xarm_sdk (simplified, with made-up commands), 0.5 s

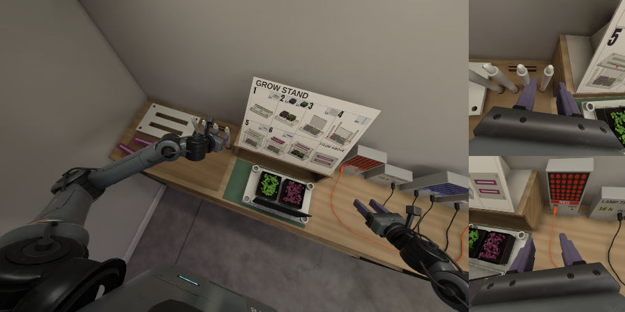R 437 -428 205, 66 24 -71, 34 -94 0, 50. L 521 192 206, 70 -12 -71, -17 -98 0, 40. Base. Head 20 69. Camera 213 19 854, 34 12 -93, 34 -94 0
right.set_servo_cartesian([437.1, -428.1, 205.1, -180.0, -45.0, 20.0])
right.set_gripper_position(450)
left.set_servo_cartesian([521.1, 191.6, 206.2, -180.0, -45.1, -10.0])
left.set_gripper_position(364)
base.move(0.0, 0.0, 0.0)
head.move(20.1, 68.7)

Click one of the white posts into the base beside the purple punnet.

right.set_servo_cartesian([437.1, -428.2, 205.1, -180.0, -45.0, 20.0])
left.set_servo_cartesian([538.0, 187.5, 195.3, -180.0, -45.1, -10.0])
base.move(0.0, -0.1, 0.0)
